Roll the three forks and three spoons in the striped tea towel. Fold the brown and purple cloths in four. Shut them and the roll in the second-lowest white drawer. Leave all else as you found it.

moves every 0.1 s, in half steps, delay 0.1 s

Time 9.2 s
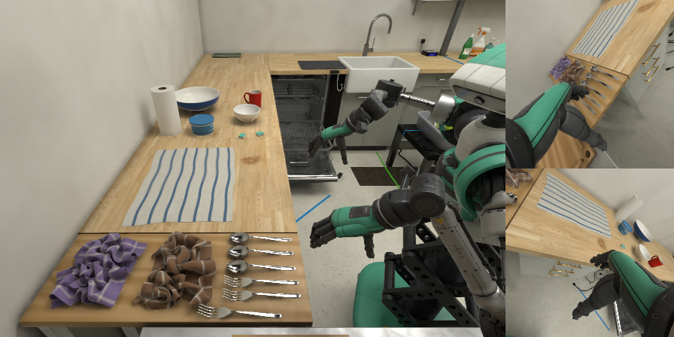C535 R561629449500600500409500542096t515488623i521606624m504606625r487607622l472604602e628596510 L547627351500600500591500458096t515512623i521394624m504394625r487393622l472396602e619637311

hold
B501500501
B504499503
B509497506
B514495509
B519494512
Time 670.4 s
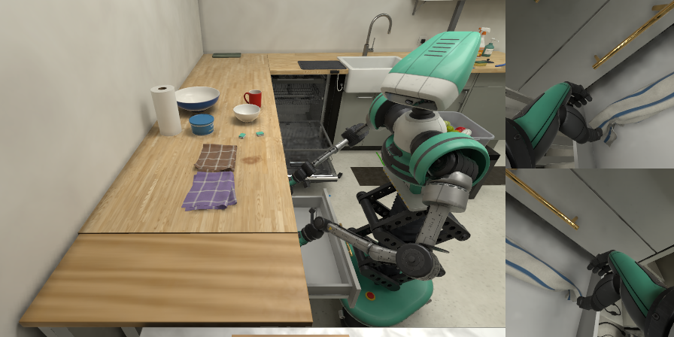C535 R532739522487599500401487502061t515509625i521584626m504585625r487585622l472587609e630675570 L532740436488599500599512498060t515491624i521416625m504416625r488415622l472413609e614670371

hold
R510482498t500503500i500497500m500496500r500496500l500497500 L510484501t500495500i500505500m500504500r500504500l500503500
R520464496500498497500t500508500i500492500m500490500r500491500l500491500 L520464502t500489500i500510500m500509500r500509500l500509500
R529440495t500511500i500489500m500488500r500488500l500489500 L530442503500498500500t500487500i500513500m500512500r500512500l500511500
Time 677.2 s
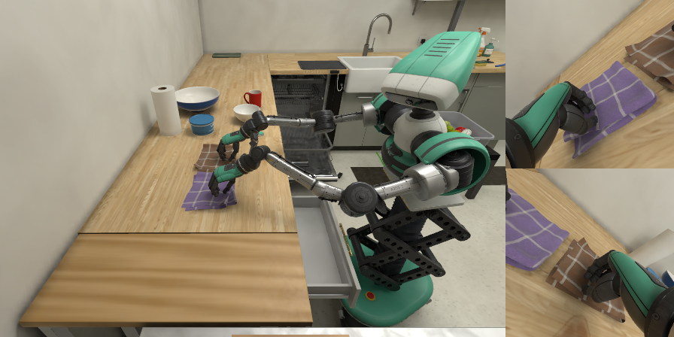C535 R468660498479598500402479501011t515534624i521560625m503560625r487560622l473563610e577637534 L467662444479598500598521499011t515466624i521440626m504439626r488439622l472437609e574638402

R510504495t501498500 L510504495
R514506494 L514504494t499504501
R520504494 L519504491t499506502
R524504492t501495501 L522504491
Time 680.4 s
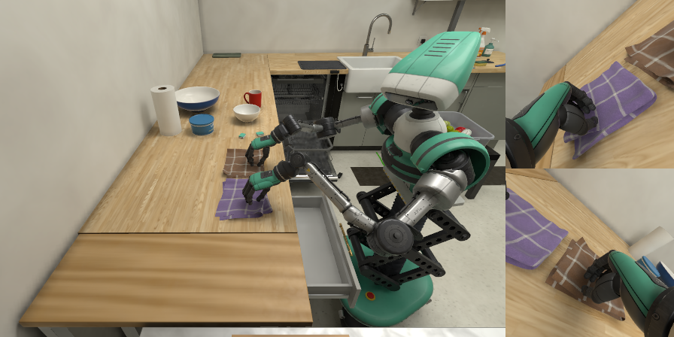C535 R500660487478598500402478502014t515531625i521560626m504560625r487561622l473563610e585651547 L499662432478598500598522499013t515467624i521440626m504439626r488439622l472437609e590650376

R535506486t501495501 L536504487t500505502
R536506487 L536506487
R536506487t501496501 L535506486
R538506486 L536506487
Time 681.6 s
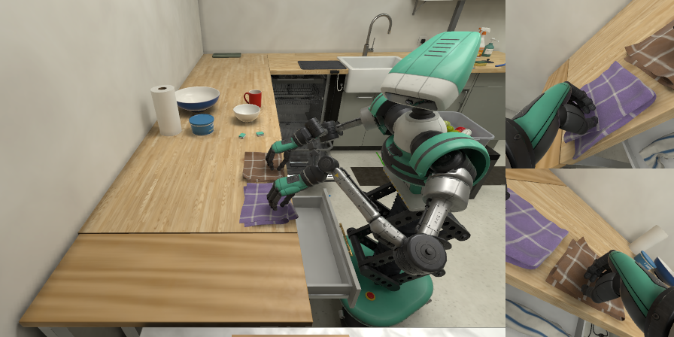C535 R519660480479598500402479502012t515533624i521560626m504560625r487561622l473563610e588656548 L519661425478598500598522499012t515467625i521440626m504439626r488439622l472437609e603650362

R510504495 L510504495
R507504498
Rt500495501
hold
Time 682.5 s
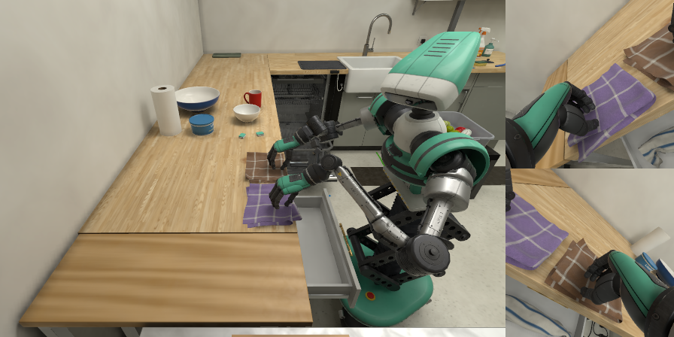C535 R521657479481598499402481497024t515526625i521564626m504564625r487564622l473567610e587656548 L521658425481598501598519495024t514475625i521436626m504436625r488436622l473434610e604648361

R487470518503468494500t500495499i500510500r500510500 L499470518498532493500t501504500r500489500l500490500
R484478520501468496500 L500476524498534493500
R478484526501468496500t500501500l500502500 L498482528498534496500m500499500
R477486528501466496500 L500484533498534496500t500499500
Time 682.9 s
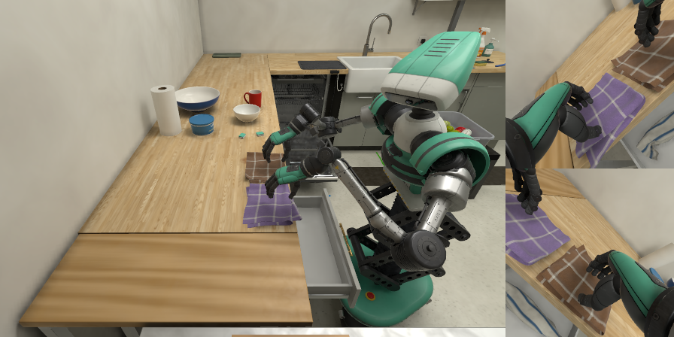C535 R519651482486599497404485476048t515515624i521578626m504578625r487578622l473580609e587652551 L521652428486599503595514473049t515486625i521422626m504422626r488422622l473420610e600646362

R474488531503466494500 L502488537498532496500
R474490531501468496500 L502490540498532496500
R474492531501468496500 L500492544498534496500
R474492531501466496500 L500494544498534496500
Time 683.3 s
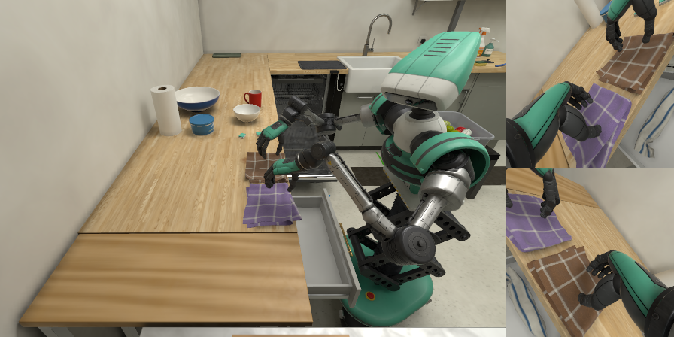C535 R514648488490599496412489453048t515515624i521578626m504578625r487579622l473581609e587649555 L521649436490599504586511451049t515485625i521421626m504422626r488421622l473419610e596645366

R476494526501466496500 L500496544498532496500
R478496524501468496500 L501496547498532496500
R480498519503468497500 L501498550498532496500
R481500518503468497500 L502500551497534497500
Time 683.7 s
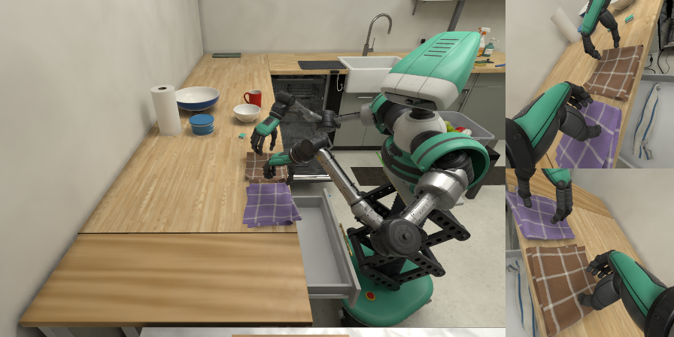C535 R509647494494600495426493433048t515515624i521578626m504578625r487579622l473581609e585645555 L521648445494600505572507431049t515485625i521421626m504422626r488421622l473419610e590644373

R481500515501466499500 L502500554499534499500
R482500513501466499500 L502500557499532499500
R482500513504468498500 L502500559496532499500
R482502513504468498500 L504502564496532499500
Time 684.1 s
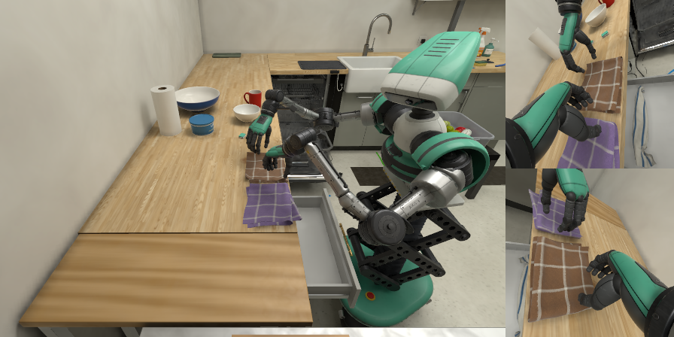C535 R505647497497600496444495417048t515515624i521578626m504578625r487579622l473581609e583641552 L521648457497600504554505416049t515485625i521421626m504422626r488421622l473419610e584644381

R484502512504466498500 L503502568499534499500
R484502512503466500500 L504502569499534499500
R486502509503468500500 L504502572497532500500
R488502508504468498500 L503502573497532500500
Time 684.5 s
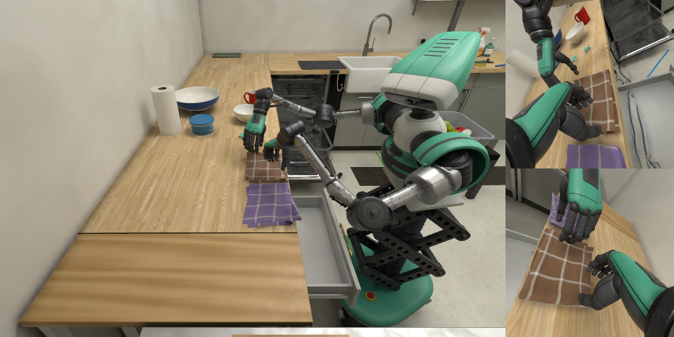C535 R501648500499600498465498406048t515515624i521578626m504578625r487579622l473581609e579635547 L522649470499600502532502405049t515485625i521421626m504422626r488421622l473419610e578641393

R492504506504468498500 L502504578499532499500
R493506505503470500500 L501506582499530499500
R496516502500474500500 L501516585500526500500
R499524501500478500500 L502524581501522501500
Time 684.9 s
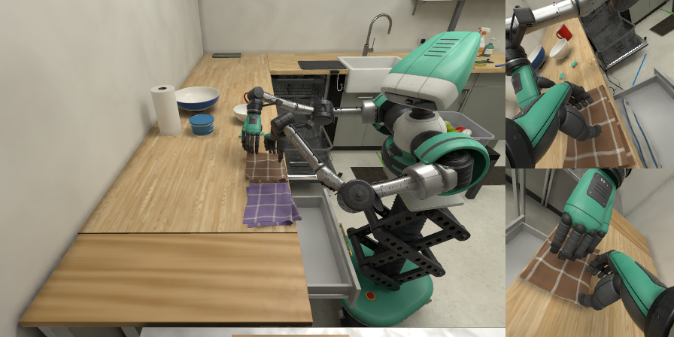C535 R499649501500600500488500401048t515515624i521578626m504578625r487579622l473581609e576627540 L523650487501600500509500400049t515485625i521421626m504422626r488421622l473419610e573637408

R500534500500486500500 L502534554501514501500
R501534499 L501536525
R501524499 L499524507
hold
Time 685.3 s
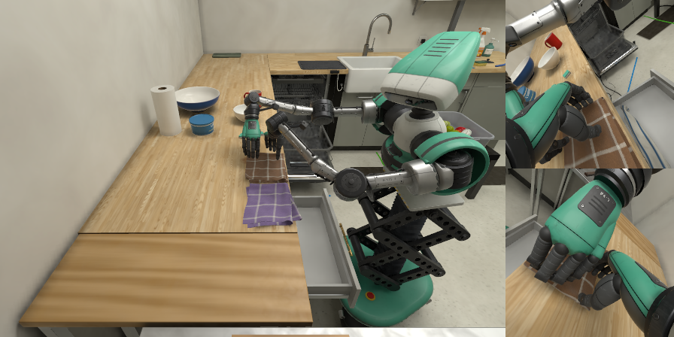C535 R499655501500600500499500400048t515515624i521578626m504578625r487579622l473581609e575626537 L523656499501600500498500400049t515485625i521421626m504422626r488421622l473419610e573637418

L501500499
Le498494493
hold
hold
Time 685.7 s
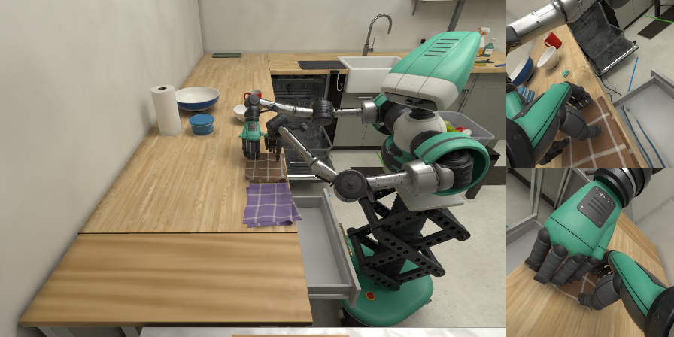C535 R499656501500600500498500400048t515515624i521578626m504578625r487579622l473581609e575627537 L523657499500600500498500400049t515485625i521421626m504422626r488421622l473419610e573637417

R500504497 L500502500
R500508497 L500506500
R501512496 L500510500
R501514496 L499514499
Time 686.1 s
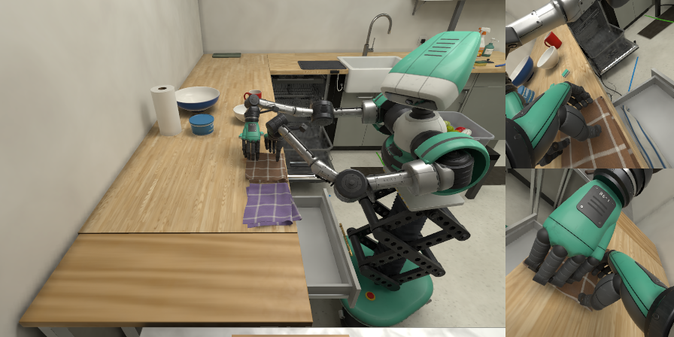C535 R499657501500600500498500400048t515515624i521578626m504578625r487579622l473581609e575627537 L523658499500600500498500400049t515485625i521421626m504422626r488421622l473419610e573637417

R501512496 L499512499
R503510497 L500510500
R501504499
hold
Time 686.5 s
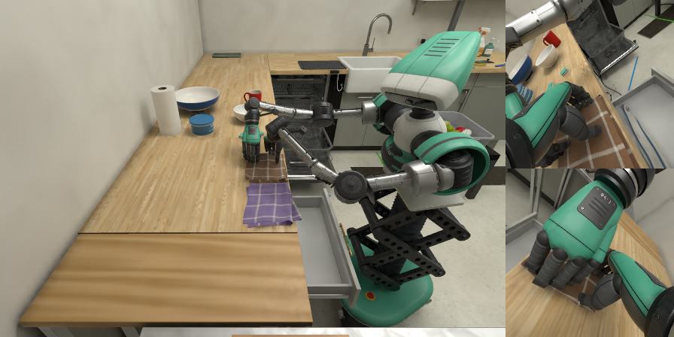C535 R499660500500600500498500400048t515516624i521578626m504578625r487579622l473581609e576629537 L522661499500600500498500400049t515485625i521421626m504422626r488421622l473419610e573638417

hold
hold
R500502500 L501500499
R500504500 L501504499
R500508500 L500508500
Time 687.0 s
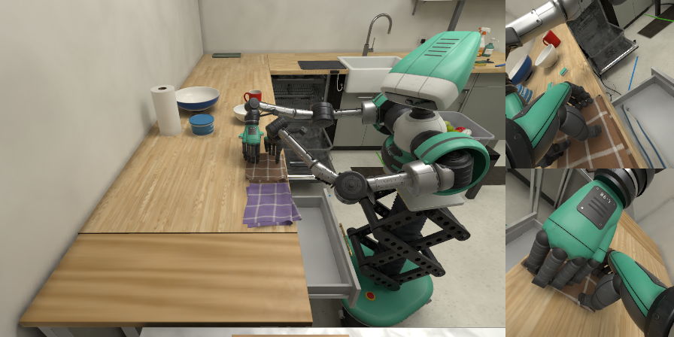C535 R499660500500600500498500400048t515516624i521578626m504578625r487579622l473581609e576629537 L523661499500600500498500400049t515485625i521421626m504422626r488421622l473419610e573639417

R500508500 L500508500
R500510500 L500508500
R500512500 L500508500
L500510500
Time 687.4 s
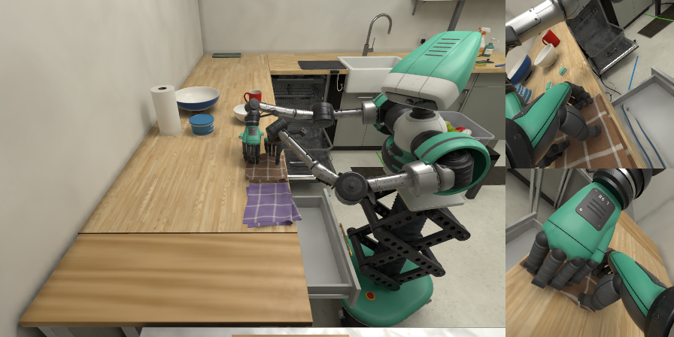C535 R499661500500600499498499400047t515516624i521578625m504578625r487579622l473581609e576630537 L523662499500600500498500400048t515485625i521421626m504422625r488421622l473419610e574639417

R500510503m500501501
Rm500502501
Lt501499500
hold
Ri501501500
Rm500502501
Rt500499500
Lm500499500
Rt500505500i500496500m500496500r500494500l500494500 Lt501495500i500505500m500505500r500505500l500503500
Ri500495500
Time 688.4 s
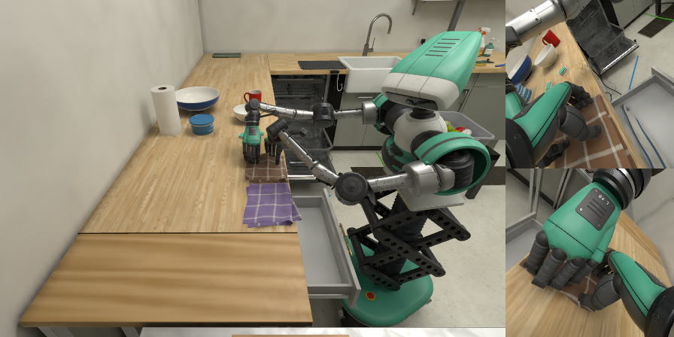C535 R499661500499600499498499400048t515515624i521578625m504578625r487579622l473581609e576630537 L523662499500600500498500400048t514485625i521422626m504422625r488421622l473419610e574640417

Rt500505500m500495500l500495500 Li500505500r500505500
R499512501t500505500i500495500m500495500r500494499l500495500 Lt501495500i500506500m500505500r500506500l500503500
Ri500495500r500494500l500495500 L497510500i500506500m500505500r500506500
Rt500504500m500496500r500494500l500495500 Lt501495500i500506500m500505500r500506500l500503500
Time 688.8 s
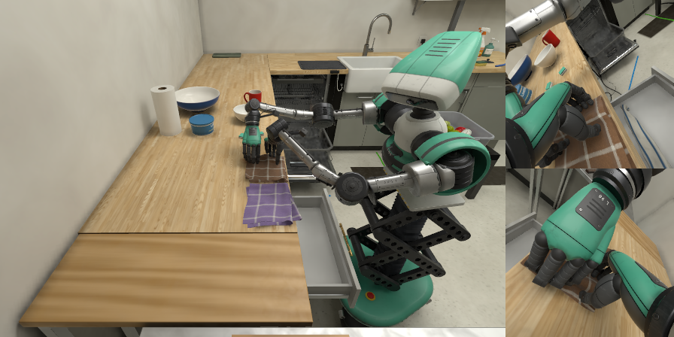C535 R499661500499600499498499400038t515521625i521574625m504573625r487571622l473573609e576630537 L523662498500600500498500400040t514483625i521427626m504428625r488428622l473423610e574640417

Rt500505500i500495500m500496501r500495500l500495500 Lt500494500i500506500m500505500r500506500l500503500
Rt500505500i500495500m500496501r500494500l500495500 Li500506499m500505500r500506500l500503500
Rt500505500i500495500m500496500r500494500l500495500 Lt500493499i500507499m500505500r500506500l500504500
Rt500506500i500495500m500495500r500495500l500495500 Lt501493499m500505500r500506500l500504500
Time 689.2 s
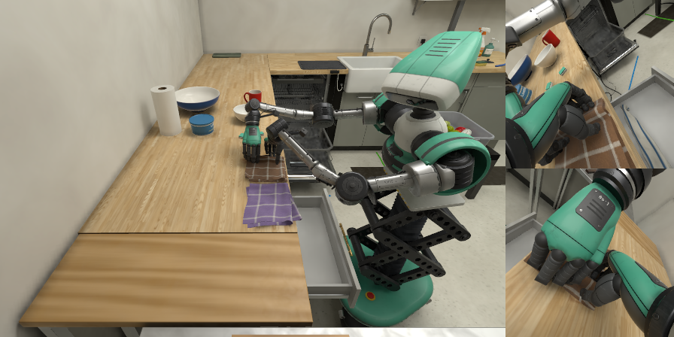C535 R499661500499600499499499400029t515526625i521570625m504569625r487564622l473567609e576630537 L523662498500600500498500400031t514480625i521434625m504434625r488436622l473427610e574639417

Rt500506500i500495500m500495500r500494500l500495500 Lt501493499i500504500m500504500r500506499l500504500
Rt500505500i500495500m500495500r500494500l500495500 L499508501t501494500i500504501m500504501r500506499l500505500
Rt500506500i500495500m500495500r500494500l500495500 Lm500504500r500506500l500505500
R499512504t500506500i500494500m500495500r500494500l500495500 L497510500t501494500i500505500m500504500r500505500l500506500
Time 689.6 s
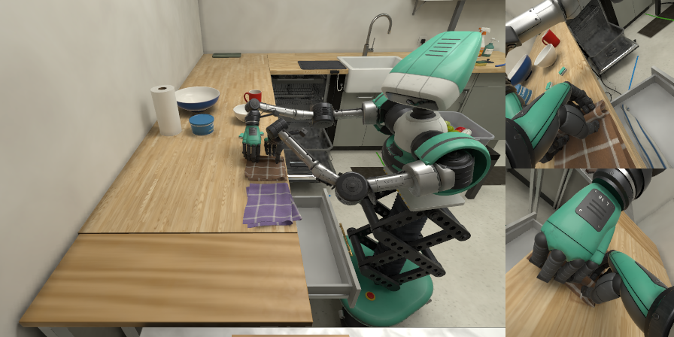C535 R499661500499600499499499400019t515531625i521565626m504563625r487557622l473561609e576630537 L523662499500600500498500400022t515476625i521439626m504439625r488442622l472433610e574639417

Rt500507499i500494500m500495500r500494500l500495500 Lt500493500i500507500m500505500r500505500l500506500
R499512504t500508499i500493500m500495500r500494499l500495500 L499510499t500492499i500507499m500505500r500506499l500506500
Rt500504499i500498500m500494500r500494499l500495500 Lt500497499i500507499m500505500r500506499l500506500
Rt499505499i500497499m500498499r500498499 Li500508498m500505500r500506499l500506500
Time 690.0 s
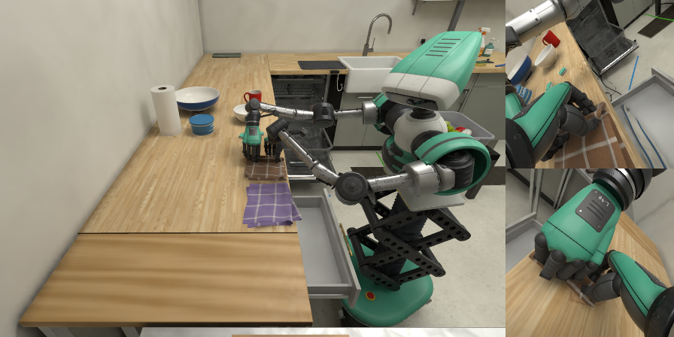C535 R499660500499600499499499400014t516532626i521562627m504560626r487550622l473555609e576630537 L523662499500600501498501400012t514472625i521445626m504445625r487448622l472440610e574639417

R497512506t500515496i500491497m500496498r501503500l500501500 Li500507499m500505500l500506499
Rt501524492i500487496m500494497l500502500 Li500506499m500505500l500506499
Rt501529489i500484495m501492497 Li500505499m500505500l500506500
Lt502493499m500501500
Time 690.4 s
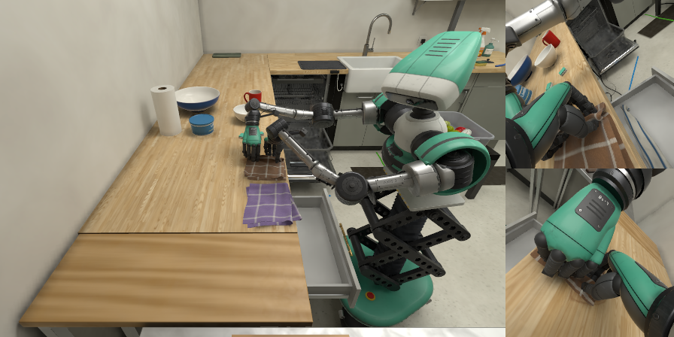C535 R499661500500600499498499400005t517539624i521558625m504557625r488552622l473554609e576630537 L523662499500600501498501400009t514474624i521450626m504450625r487451622l472448609e574640417

Lt503483496i499507497m501503498l501503500
R499512501 Lt503475493i498511495m501505497
L497510497499498499500t503474492i498513495
Rr500499500l500499500 L499510499
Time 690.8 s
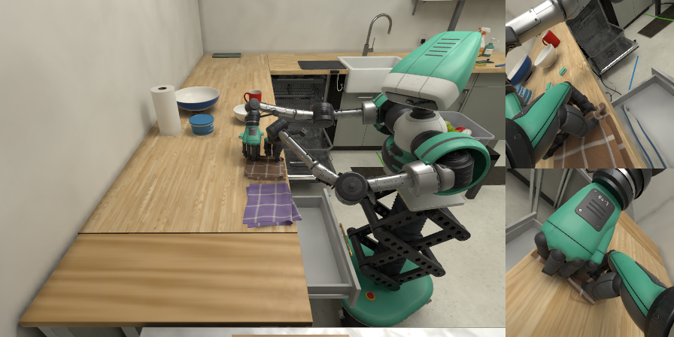C535 R499661500500600499498499400004t518539624i521558625m505557625r488553622l473555609e576630537 L523662499500600501498501400004t513469624i520450625m504451625r487451622l472451609e574640417

Lt504477492i500514494m500506497
Lt504477492i500515494m500507497
Lt504476492
Rt500523490 L500512497m501508497
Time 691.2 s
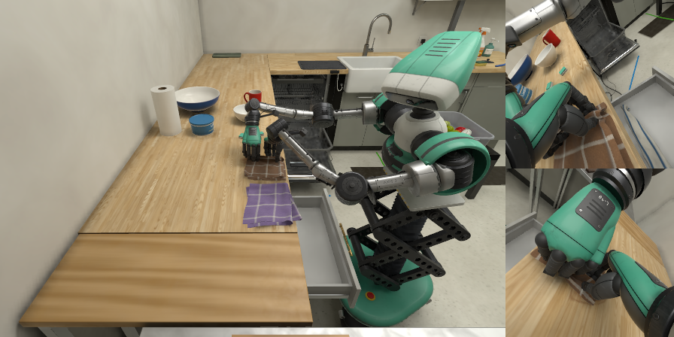C535 R499661500500600499498499400004t518539624i521558625m505557625r488552622l473554609e576630537 L523662499499600501499501400003t514469624i523451625m504451625r487451622l473451609e574639417

Lt504475491
R499510501
L499510499
R499512501
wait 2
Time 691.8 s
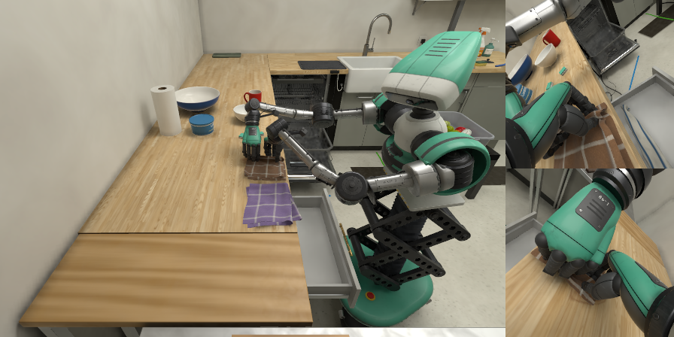C535 R499661500500600499498499400004t518539624i522558625m505557625r488552622l473554609e576630537 L523662499499600500499500400003t514469624i523452625m504451625r487451622l473451609e574639417

hold
hold
hold
R499510501
hold
R499512501
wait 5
R499506501 L500506497
R499500501503498500500 L500500497
R500490500 L500490497499500499500
R501480499 L501480496
R503472497501500499500 L501474496499500499500
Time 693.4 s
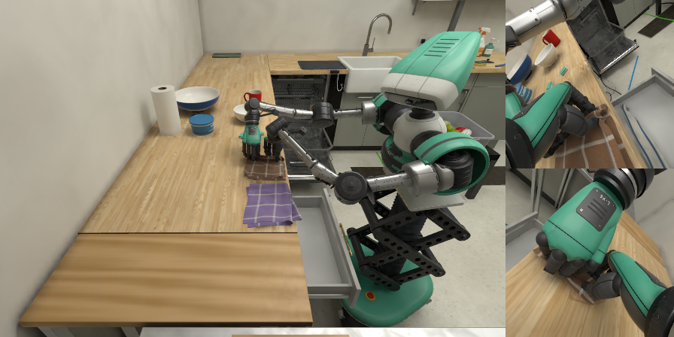C535 R499660500500600500499500400003t518540624i522559626m505557625r488552622l473554609e575629537 L522661499500600500499500400003t514469624i523452625m504451626r487451622l473451609e573639417

R503472497 L504472496
R501474496 L504472496
R501474496 L504474496t503474491
R504474496 L504474496
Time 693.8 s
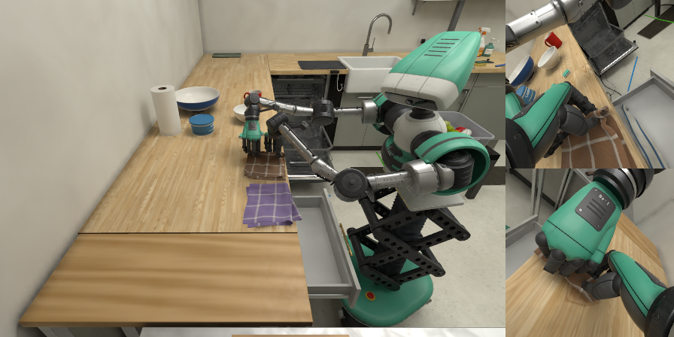C535 R499654499500600501499501400003t518540624i522559626m505557625r488552622l473554609e575626535 L523655498500600499499499400003t514469624i523452625m504451626r487451622l473451609e573636417

R505476494 L505476494
R505474494 L505474494m500508496
R505474491 L505476491
R505480494 L504480493
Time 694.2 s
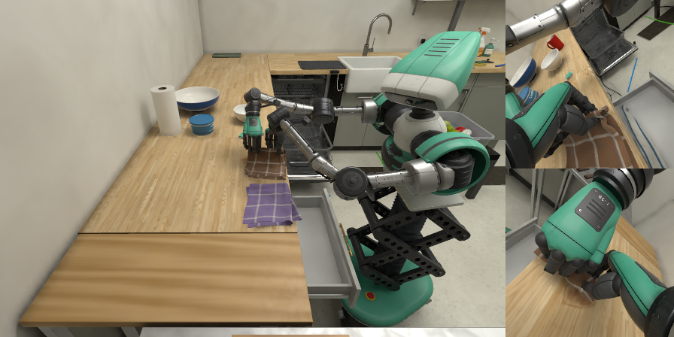C535 R500648498500600501499501400003t518540624i522559626m505557625r488552622l473554609e575624535 L524650497501600499499499400002t514469624i523452625m503451626r487451622l473451609e572634417

R504486496 L504486496
L504492498m502508496
R501498499
hold
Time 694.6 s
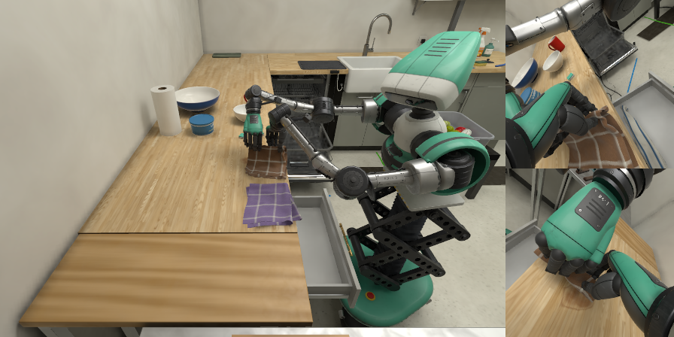C535 R501646497500600501499501400003t518540624i522559626m505557625r488552622l473554609e575623535 L525647496500600499499499400002t514469624i523452625m503451626r487452622l473451609e572633416

L500500500
Lm501509496
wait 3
L503500500
hold
hold
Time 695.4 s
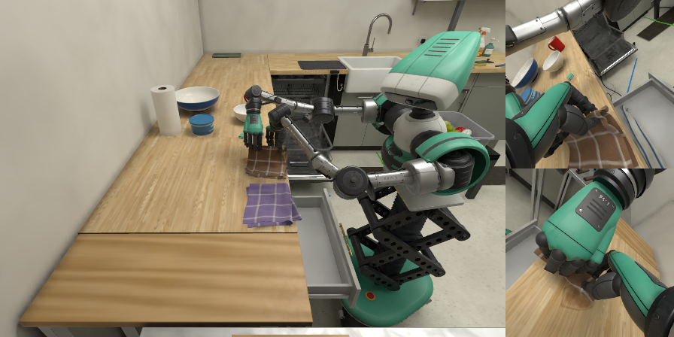C535 R501646497501600501499501400003t518540624i522559626m505557625r488552622l473554609e575623535 L525647496501600499499499400002t514469624i523452625m504451626r487452622l473451609e572633416

hold
R501486496 L504488496
R505472491 L505474491
R511456483 L511458485
R515448478e501480501 L515448481
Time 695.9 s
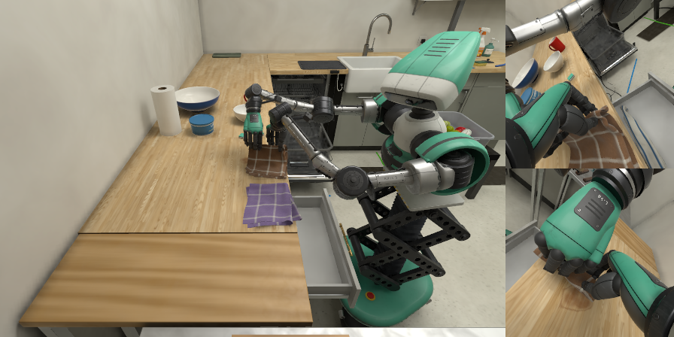C535 R501643496501600501499501400003t518540624i522559626m505557625r488552622l473554609e575622534 L525645495501600499499499400002t514469624i523452625m504451626r487452622l473451609e572632415

R519444477499500501500e500478508 L520444478501500501500
R523448478e502478515 L522448476e499474472
R524450476e503480514 L524448476e499466466
R529452475e503480514 L529450475e500462462
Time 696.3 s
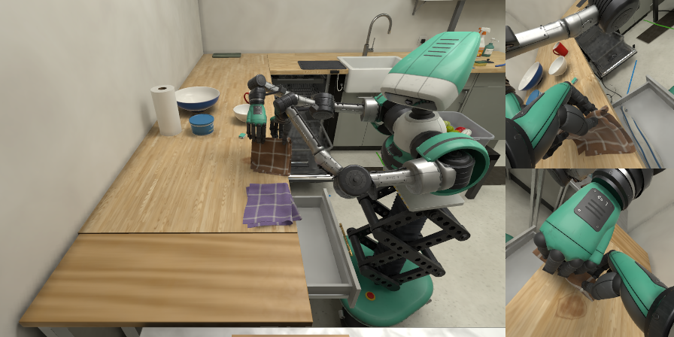C535 R505633492500600500499500400003t518540624i522559626m505557625r488552622l473554609e575617536 L528634491500600500499500400002t514469624i523452625m504451626r487452622l473451609e571628412

R533454473e502486513 L534452475e501466460
R536450473m500494498 L539452473
R543460474 L543462471
R546468474 L547470473
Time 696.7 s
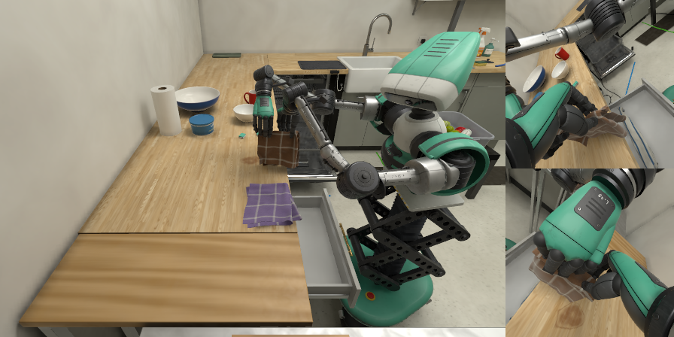C535 R512623486500600500499500400003t518540624i522559626m505557625r488552622l473554609e575614538 L535624485500600500499500400002t514469624i523452625m504451626r487452622l473451609e571622404

R549486477 L550484475
R553496478 L553494478
R557500479 L557500479
R560500482 L560500479
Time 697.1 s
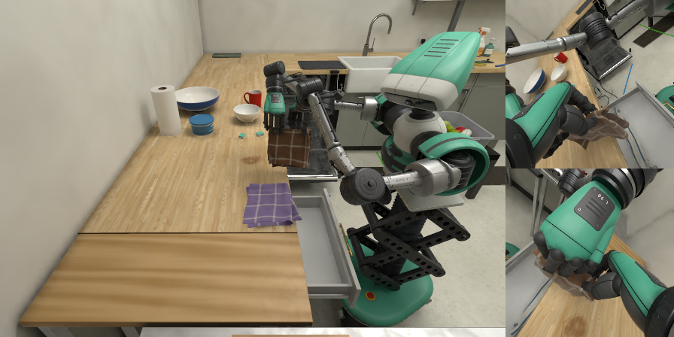C535 R522619481499600500499500400003t518540624i522559626m504557625r488552622l473554609e576618542 L545620480500600500499500400002t514469624i523452625m504451626r487452622l473451609e573623397

R563502482 L561502480
R563502482 L563502482499502499500
R559502481 L560504482
R554506482e506514517 L554506482e513506468
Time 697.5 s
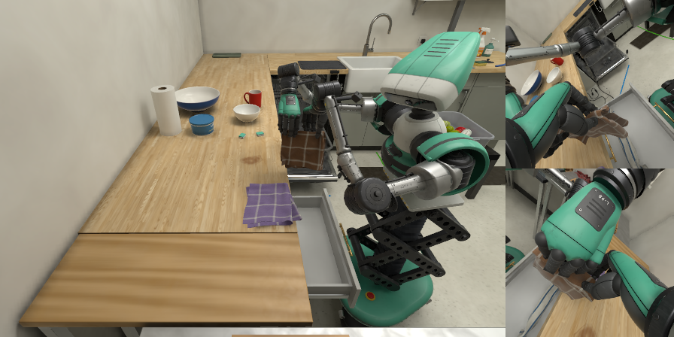C535 R535619477499600500499500400003t518540624i522559626m504557625r488552622l473554609e577623546 L558620476500600500499500400002t514469624i523452625m504451626r487452622l473451609e575626391

R553516481 L553514481e516510465
R553524481 L553524481
R550536481 L552536479
R547544481 L546544480
